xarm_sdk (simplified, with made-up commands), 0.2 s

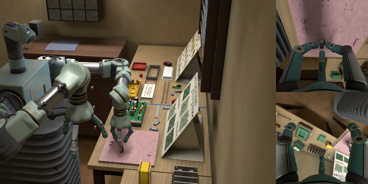R 386 -321 317, 0 0 -100, 0 100 0, 142, tips 0 -82 147, 71 41 147, -71 41 147. L 447 48 58, 0 0 -100, 85 53 0, 22, tips 0 19 147, 16 -9 146, -17 -9 147. Base. Camera 708 -1237 984, -12 88 -46, 99 14 0
right.set_servo_cartesian([385.9, -321.0, 317.3, 179.9, -0.1, 180.0])
right.set_gripper_position(850)
right.move_thumb(0.0, -81.8, 146.7)
right.move_index(70.7, 40.8, 146.7)
right.move_middle(-70.7, 40.8, 146.7)
left.set_servo_cartesian([446.8, 47.7, 58.3, 179.9, -0.2, 122.0])
left.set_gripper_position(133)
left.move_thumb(0.0, 19.4, 146.9)
left.move_index(16.2, -9.4, 146.2)
left.move_middle(-16.7, -9.4, 146.6)
base.move(0.0, 0.0, 0.0)

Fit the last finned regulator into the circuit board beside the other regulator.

right.set_servo_cartesian([385.7, -320.2, 317.6, 180.0, -0.2, 180.0])
left.set_servo_cartesian([445.6, 40.7, 54.3, 180.2, 0.0, 119.7])
left.set_gripper_position(135)
left.move_thumb(0.0, 19.7, 146.8)
left.move_index(16.3, -9.4, 146.2)
left.move_middle(-16.8, -9.4, 146.5)
base.move(0.1, -0.1, 0.0)
